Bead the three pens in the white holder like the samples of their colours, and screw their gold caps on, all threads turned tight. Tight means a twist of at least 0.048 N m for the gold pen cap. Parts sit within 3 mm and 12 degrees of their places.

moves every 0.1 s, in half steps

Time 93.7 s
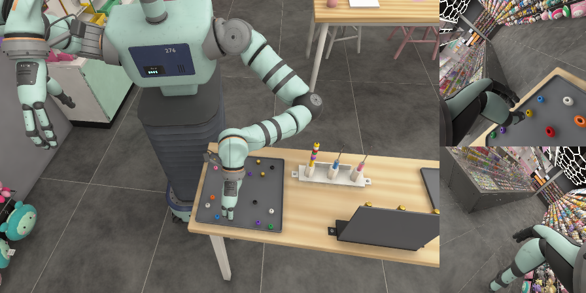C551 R418588340500600500499500400081t513490603i518589604m503590605e357561404 L489687341500600500508500600018t512476605i520445606m505446605e551653409

hold
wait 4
L499510503498490501500
L499522503498482501500
L499526503500478500500
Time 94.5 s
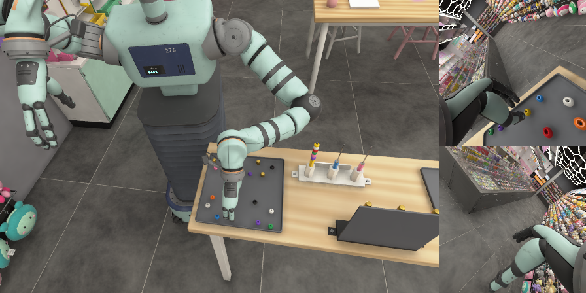C551 R418588340500600500499500400081t513490603i518589604m503590605e357561404 L489690342500600500502500600018t512476605i520445606m505446605e550655409

L499524503500478500500
L497524504
L497524504499496498500t500496500i500505500m500503500
L499516503t500494500i500507500m500505500
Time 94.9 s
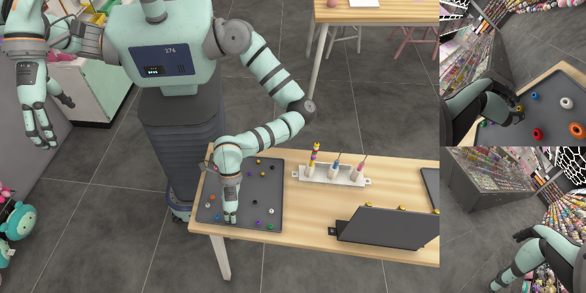C551 R418588340500600500499500400081t513490603i518589604m503590605e357561404 L489696342500600500491500600017t513475605i520446606m505446605e547659410

L500508500500500500500t500494500i500507499
L500502500t500494500i500507499m500505500
L499500503t500500499i500502499m500505500
Lt501497499i499502499m501500500
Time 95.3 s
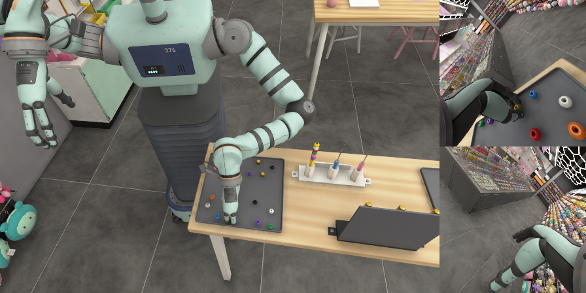C551 R418588341500600500499500400081t513490603i518589604m503590605e357561404 L489697342500600500491500600008t512472605i521451606m505451606e547660410

Li499502499
hold
L499494503
L501486502
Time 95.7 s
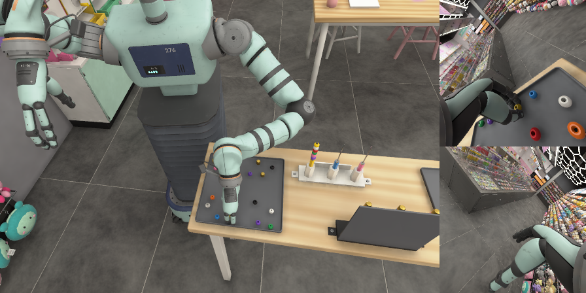C551 R418588340500600500499500400081t513490603i518589604m503590605e357561404 L489697342500600500491500600009t512472605i520451606m506450606e547660410

L506470504
L516454510
L537438518500498500500
L556428524500496500500
